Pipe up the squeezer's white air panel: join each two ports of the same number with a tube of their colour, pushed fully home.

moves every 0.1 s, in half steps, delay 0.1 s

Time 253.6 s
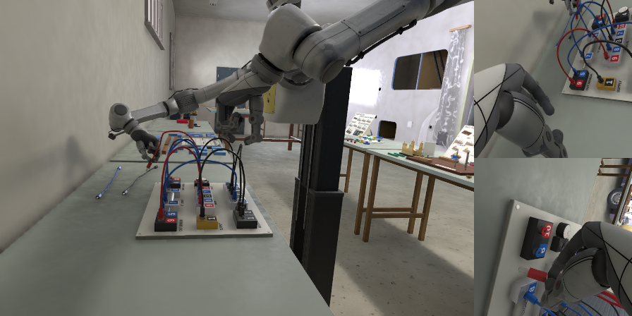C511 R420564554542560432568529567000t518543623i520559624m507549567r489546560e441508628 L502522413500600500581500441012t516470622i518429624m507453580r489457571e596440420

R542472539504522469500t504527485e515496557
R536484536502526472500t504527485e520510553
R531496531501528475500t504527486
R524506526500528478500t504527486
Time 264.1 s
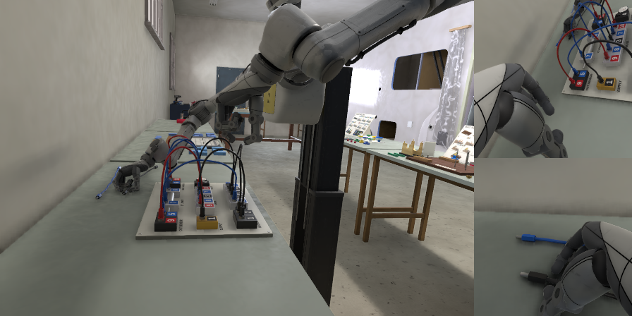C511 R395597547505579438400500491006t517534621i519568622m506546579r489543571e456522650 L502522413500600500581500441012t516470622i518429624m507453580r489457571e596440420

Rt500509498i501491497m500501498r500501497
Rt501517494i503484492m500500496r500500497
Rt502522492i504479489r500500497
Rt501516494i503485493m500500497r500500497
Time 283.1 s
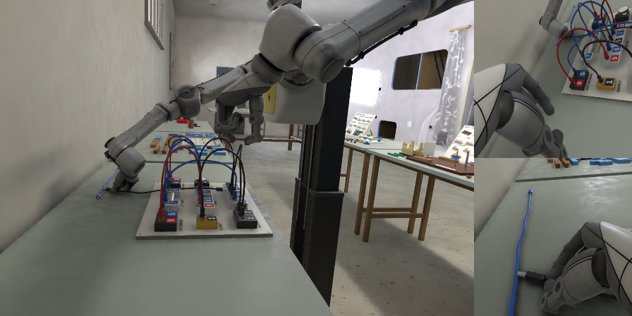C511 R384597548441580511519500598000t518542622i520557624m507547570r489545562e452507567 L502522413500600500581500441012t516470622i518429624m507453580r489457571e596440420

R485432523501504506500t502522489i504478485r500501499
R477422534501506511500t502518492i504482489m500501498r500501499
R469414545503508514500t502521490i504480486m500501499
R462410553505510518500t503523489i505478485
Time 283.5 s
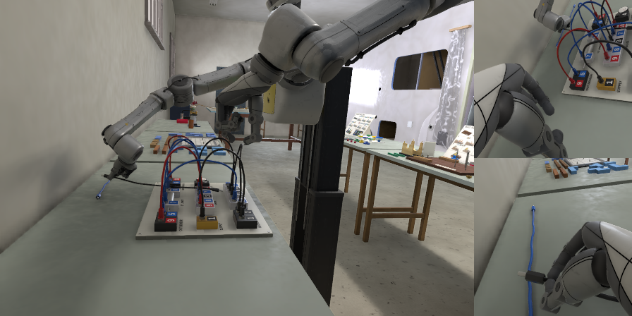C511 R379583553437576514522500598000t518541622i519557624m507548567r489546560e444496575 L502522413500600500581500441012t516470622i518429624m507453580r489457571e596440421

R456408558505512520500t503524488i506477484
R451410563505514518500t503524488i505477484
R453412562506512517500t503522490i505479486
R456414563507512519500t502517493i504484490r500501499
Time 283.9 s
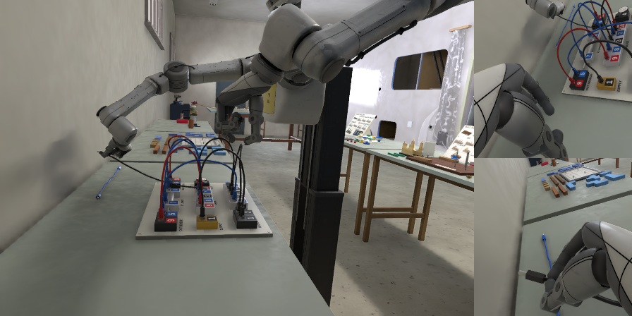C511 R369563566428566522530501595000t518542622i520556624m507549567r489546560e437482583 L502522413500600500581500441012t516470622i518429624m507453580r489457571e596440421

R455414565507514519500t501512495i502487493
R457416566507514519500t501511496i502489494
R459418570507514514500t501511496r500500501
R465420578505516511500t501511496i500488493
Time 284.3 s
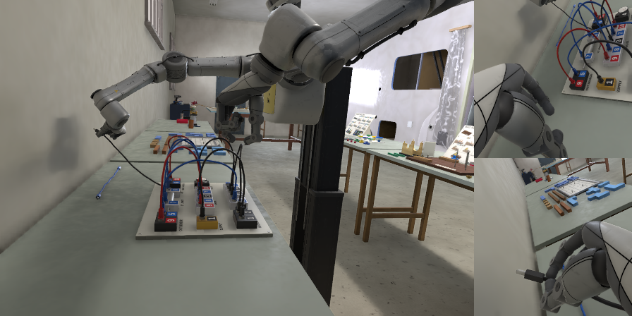C511 R359545580423555533539500592000t518542622i520557624m507549567r489547559e434472589 L502522413500600500581500441012t516470622i518429624m507453580r489457571e596440421

R472422586503518505500t501511496
R481426590501518502500t501511496
R491430597498518496500t501511496
R500436601493520490500t501511496
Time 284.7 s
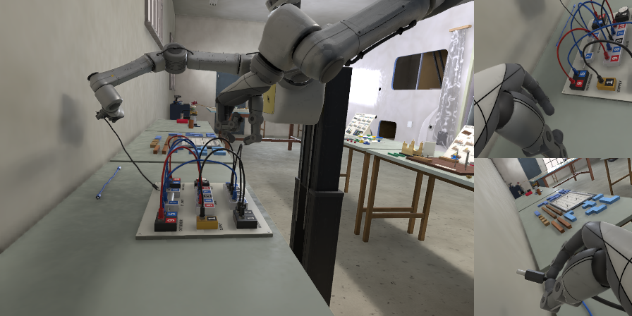C511 R353528599426552543551500586000t518542622i521557624m507549567r489547560e433463599 L502522413500600500581500441012t516470622i518429624m507453580r489457571e596440421

R510444605488522486500t501511496
R519450609486522480500t501511496
R527458612481522476500t501512495i501486492
R536466612478522473500t502515494i502483490e513468583
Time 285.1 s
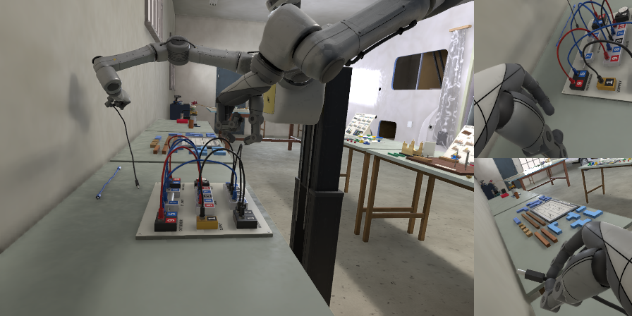C511 R356517621441565548563500577000t518543622i521557625m507549567r489547560e433452616 L502522413500600500581500441012t516470622i518429624m507453580r489457571e596440421

R542474611475522472500t502517492i503481488e518474585
R548480608472522471500t502520490i503479486e521486586
R556488606468524472500t503523489i505477484e523494585
R560494606466526472500t502520491i504480487
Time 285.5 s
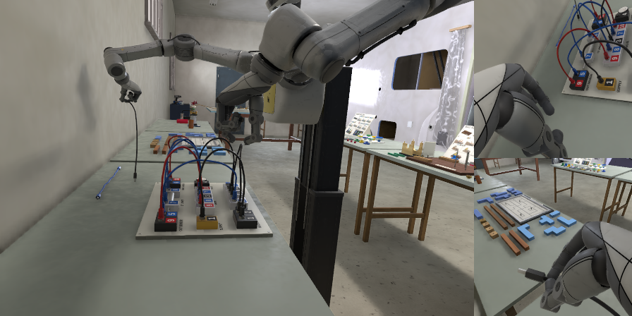C511 R367513644464584541575500566000t518543622i520556624m507549567r489547560e437446636 L502522413500600500581500441012t516470622i518429624m507453580r489457571e596440420

R567498601468528476500t503522489i505478484
R576504596470532480500t502521490i504479485
R582512586471538483500t502517492i504482488
R589518578473542487500t502519491i504480487e542512575
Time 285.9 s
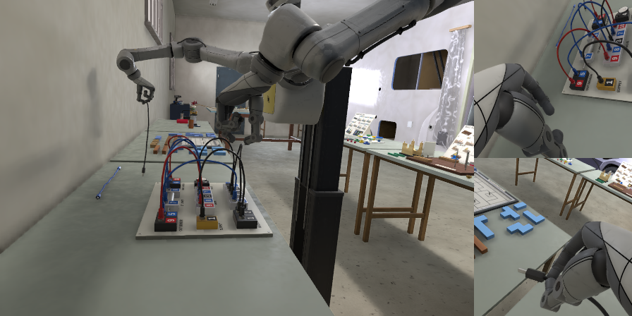C511 R382514665486596525588501547000t518543622i520556624m507549567r489547560e445446656 L502522413500600500581500441012t516470622i518429624m507453580r489457571e596440420

R595524568478546491500t503522489i505478484
R601530559481550494500t503524488i506476483
R605534548485554496500t503524488
R607540540490556498500t503524488
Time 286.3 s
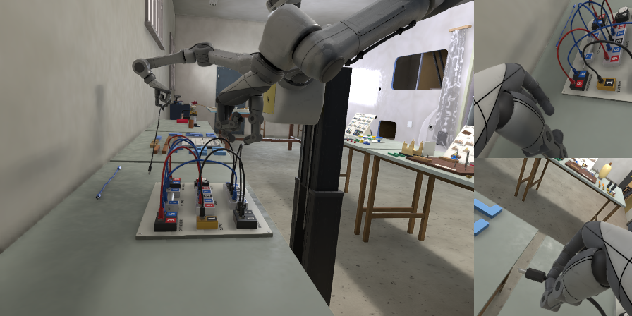C511 R403520678498599512599501514000t518543622i520556624m507549567r489547560e457448674 L502522413500600500581500441012t516470622i518429624m507453580r489457571e596440420

R608544528495556498500t503524488
R607546517497558499500t503524488
R607550509502560499500t503524487e579498554
R608552501505560497500t503524487i506476482
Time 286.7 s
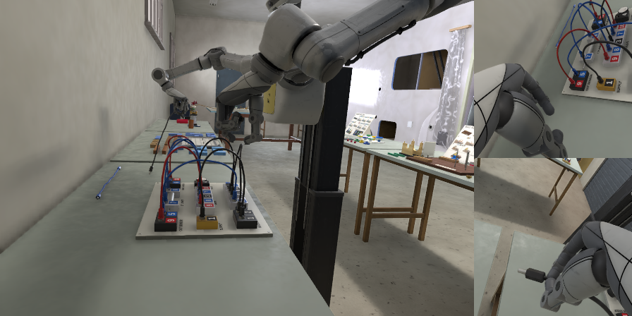C511 R426530683502600509596501472000t518543622i520556624m507549567r489547560e474450690 L502522413500600500581500441012t516470622i518429624m507453580r489457571e596440420

R607552495506560495500t503524488
R606554489506562495500t503524488
R605556483504560496500t503524488
R604556475502560495500t503524488
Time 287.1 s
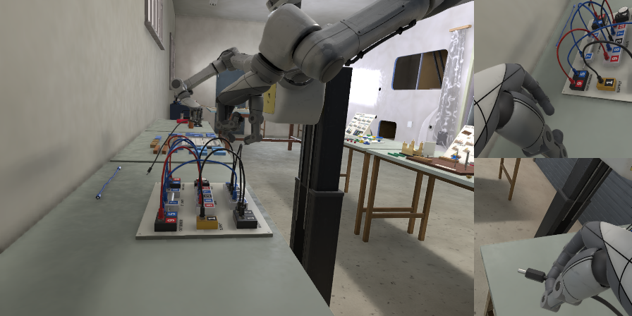C511 R449541682509599512574501433000t518543622i520556624m507549567r489547560e492449699 L502522413500600500581500441012t516470622i518429624m507453580r489457571e596440420

R600554463501560497500t503524488
R594552450498558501500t503524488
R588550435496554506500t503524488
R578546420495548512500t503524488
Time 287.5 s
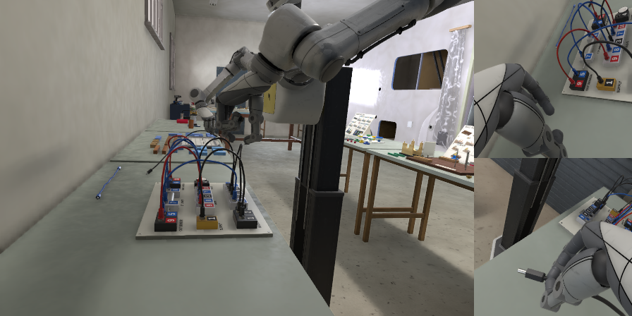C511 R469553673515599507539501408000t518543622i520556624m507549567r489547560e508447704 L502522413500600500581500441012t516470622i518429624m507453580r489457571e595440420

R564538405494540519500t503524488
R547530393494532523500t503524488
R530522386495524530500t503524488
R518516385496516531500t503524488
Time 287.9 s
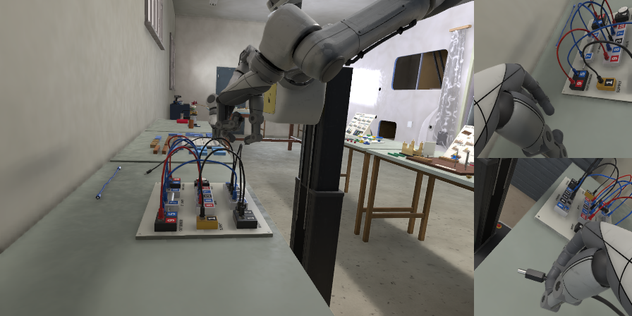C511 R481561652502600502512502401000t518543622i520555624m507549567r489547560e517445705 L502522413500600500581500441012t516470622i518429624m507453580r489457571e595440420

R508508404496508527500t503524488
R501502426497502521500t503524488
R495498437498500519500t503524488
R495498437498500519500t503524488
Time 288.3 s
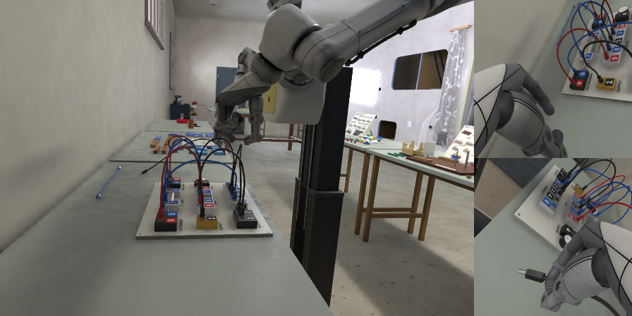C511 R481563633484599501507502400000t518543622i520555624m507549567r489547560e515447705 L502522413500600500581500441012t516470622i518429624m507453580r489457571e595440420

R494498440498498519500t503524488e480536505
R494496443497498517500t503524488
R492494439497498520500t503524488
R488496437497496520500t502522489i505478484e450544494
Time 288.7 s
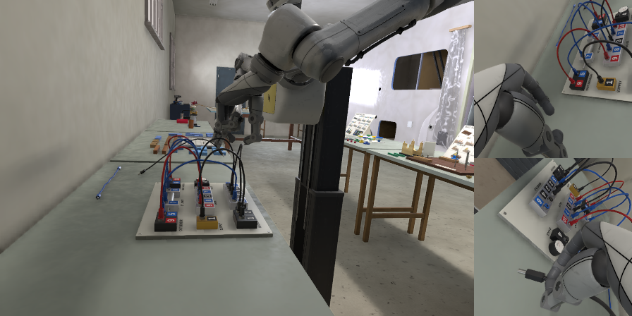C511 R478563621472596500507502400000t518543622i520555624m507549567r489547560e510454706 L502522413500600500581500441012t516470622i518429624m507453580r489457571e595440420

R485500431497496521500t502517493i504483489r500500499e411538480
R483498421499494525500t501512495i503487492e370534456
R483500412497494526500t501511496i502488493e328530421
R479502401497492530500t501513495i503486492e296538375
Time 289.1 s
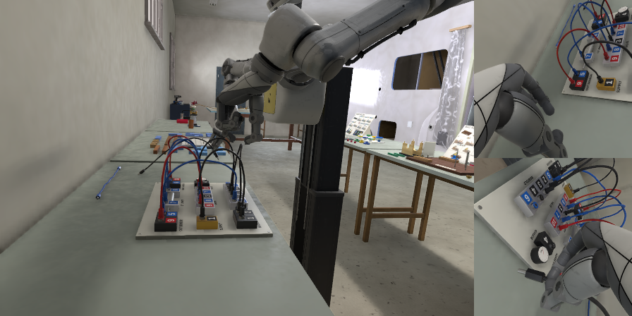C511 R474562605456590498510503401000t518543622i520556624m507549567r489547559e491463701 L502522413500600500581500441012t516470622i518429624m507453580r489457571e595440420

R476504395497492533500t502516493i503484489r500500501e312558350
R478506395497492533500t502519491i501481487e379592375
R483510399497494533500t502521489i504478484e440620416
R487514412497494529500t503524488i505476482e478620444
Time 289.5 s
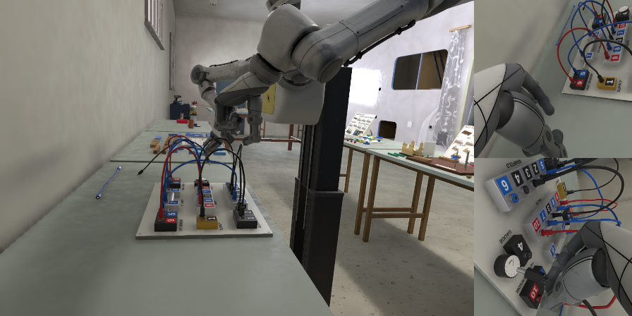C511 R468563582436577493515503401000t518543622i520556625m507549567r489547560e455476675 L502522412500600500581500441012t516470622i518429624m507453580r489457571e596440420

R488518428497494524500t503525487i505475481e497606459
R486522442497496521500t503525487e507590470
R489526456497498517500t503525487e512574478
R494528474498498510500t503525487
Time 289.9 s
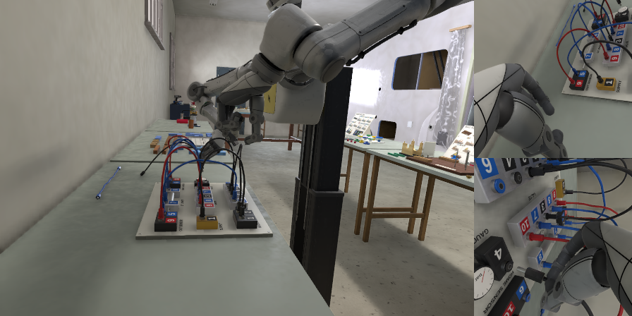C511 R464566566425565489518504402000t518542622i520556625m507549567r489547560e452498664 L503522413500600500581500441012t516470622i518429624m507453580r489457571e596440420

R496524488498498505500t503525487
R501512497t503522489i505478484
Rt502517493i503483489r500500499
Rt501512495i502487492
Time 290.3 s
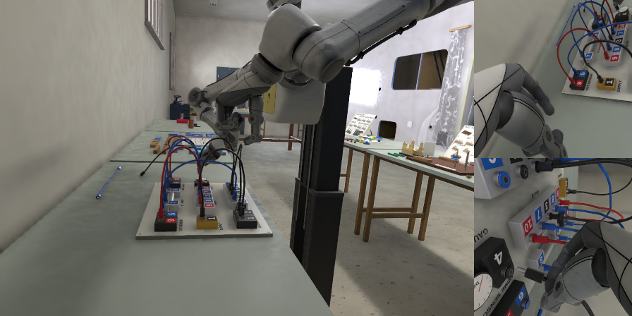C511 R463570563422562487519504402000t518542622i520556625m507549567r489547560e453505661 L502522413500600500581500441012t516470622i518429624m507453580r489457571e596440420

Rt501512495
Rt501512495
Rt501512495r500500501
Rt501512495
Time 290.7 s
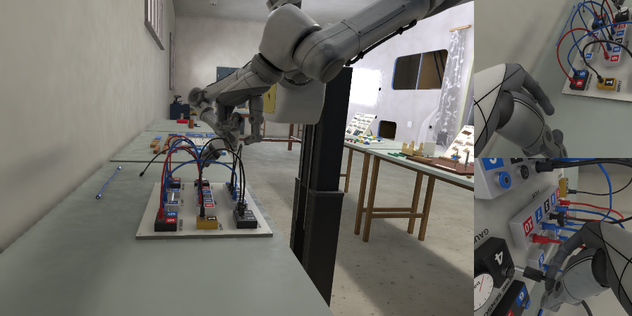C511 R463570563422562487519504402000t518543622i523557625m507549567r489547559e453505661 L502522413500600500581500441012t516470622i518429624m507453580r489457571e596440420

Rt501512495
Rt501512495
R501500502499500503500t501512495
R500500504495500507500t501512495
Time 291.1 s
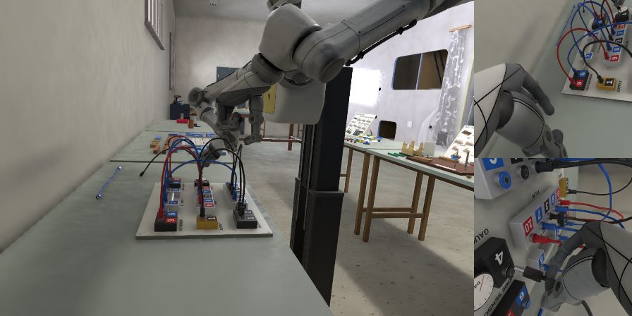C511 R463570563422562487519504402000t518543622i523557625m507549567r489547560e453505662 L502522413500600500581500441012t516470622i518429624m507453580r489457571e596440420

R500500504491500513500t501511495
R499502507488500517500t501511495
R498502505488500517500t501512495
R498502505490500516500t501512496
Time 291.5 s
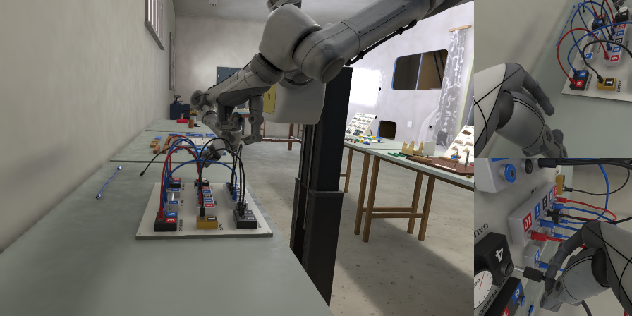C511 R462571564417553484518499402000t518543622i523557625m507549567r489547560e456509663 L502522413500600500581500441012t516470622i518429624m507453580r489457571e596440420

R499502503491500513500t501512496
Rt501512495
Rt501511495
Rt501511495
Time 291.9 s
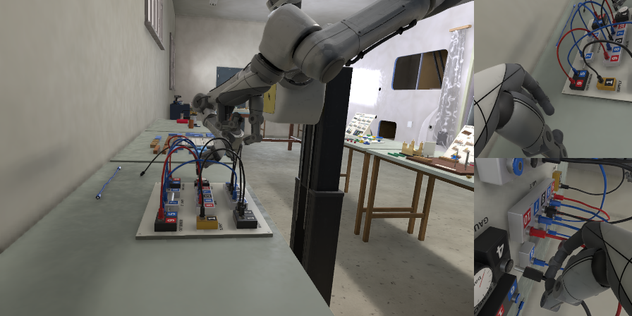C511 R462571564413546481519496402000t518543622i523557625m507549567r489547560e458512664 L502522413500600500581500441012t516470622i518429624m507453580r489457571e596440420

Rt501511495
Rt501511495
R502500504t501512495
R502504504t501512496
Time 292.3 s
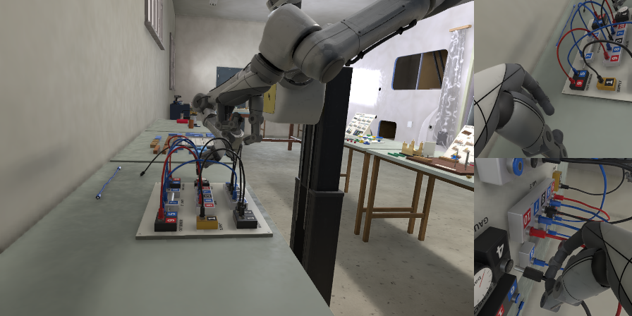C511 R462571564413546481519496402000t518543622i523557625m507549567r489547560e458512664 L502522413500600500581500441012t516470622i518429624m507453580r489457571e596440420

R502506504t501512496
R501506502t501511495
R501506502t501511495
R501504502t501511495e495500494
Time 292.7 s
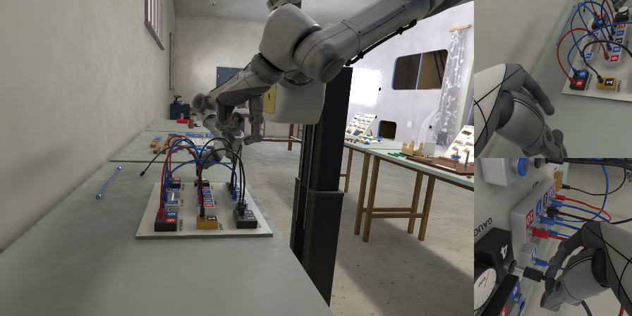C511 R462572564413546481519496402000t518543622i523557625m507549567r489547560e459512664 L502522413500600500581500441012t516470622i518429624m507453580r489457571e596440420

R504502503t501511495
R504502503t501511495
R506502504t501512495
R508500503t501512496
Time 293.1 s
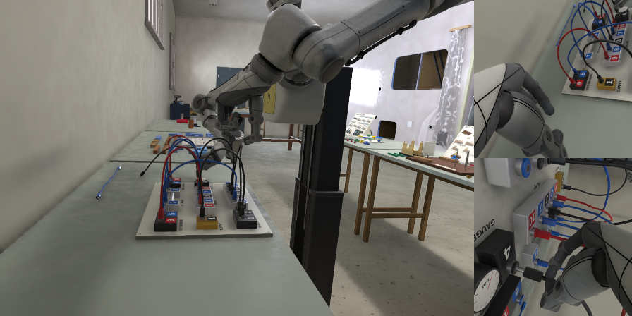C511 R462573564413546481519496402000t518543622i523557625m507549567r489547560e458513664 L502522413500600500581500441012t516470622i518429624m507453580r489457571e596440420

R508500503t501512496
R508500503t501512495
R506502504t501511495
Rt501511495
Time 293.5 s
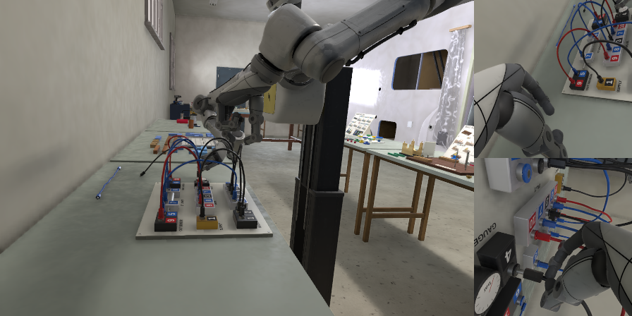C511 R464573564413546481519496402000t518543622i523557625m507549567r489547560e459514664 L502522413500600500581500441012t516470622i518429624m507453580r489457571e596440420

Rt501511495
Rt502514494i500484490
Rt502516493i501482488
R501502502t502517492i502481487
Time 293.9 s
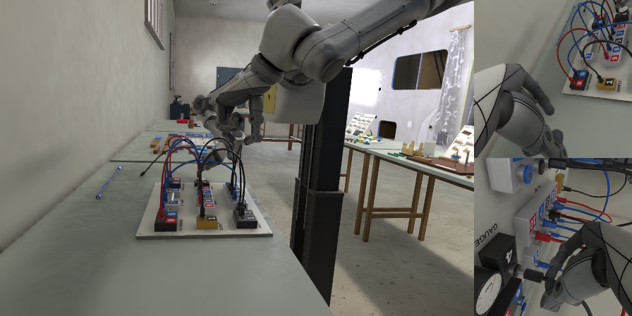C511 R464573564413546481519496402000t518543622i521557625m507549567r489547560e459514664 L502522413500600500581500441012t516470622i518429624m507453580r489457571e596440420

R501506502t501512496i502486492r500500499
R503510501t501512496i503487492
R503512501t501513495i502485491
R501514502t501511495i502486491r500500501
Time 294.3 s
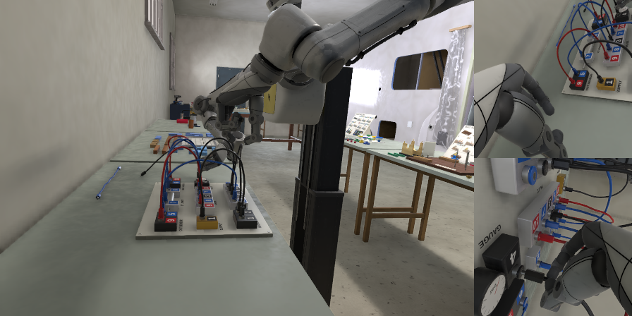C511 R464575564413546481519496402000t518543622i519557625m507549567r489547559e459515664 L502522413500600500581500441012t516470622i518429624m507453580r489457571e596440420

R502516504t501514494i503484490
R502514504t502516493i503481488
Rt502519491i504479486
Rt503521490i505478484
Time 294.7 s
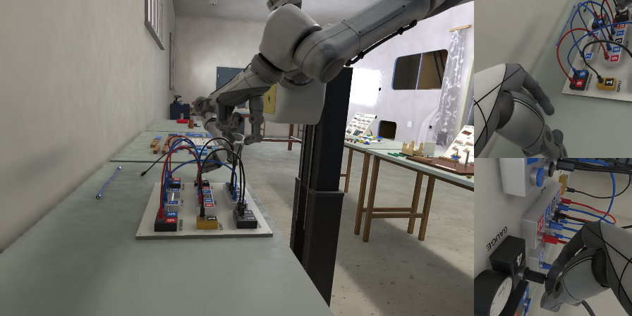C511 R464577564413546481519496402000t518543622i520557625m507549567r489547560e460516663 L502522413500600500581500441012t516470622i518429624m507453580r489457571e596440420

Rt503524488i505476482
Rt503525488i506475481
Rt503525488
R502498504t503525488
